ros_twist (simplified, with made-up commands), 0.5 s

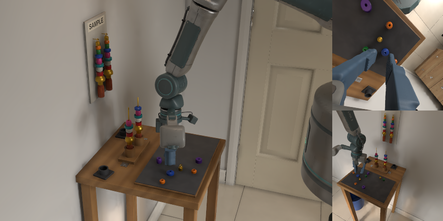R 527 223 867, -7 12 -99, -54 83 14, 28. Base. Camera -44 1178 1609, 47 -76 -45, -85 -53 1

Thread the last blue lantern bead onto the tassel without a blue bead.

twist: {linear: {x: -0.009, y: 0.011, z: -0.032}, angular: {x: 0.00, y: 0.00, z: 0.00}}
gripper: {position: 0.028}
cmd_vel: {linear: {x: 0.000, y: 0.000}, angular: {z: 0.000}}
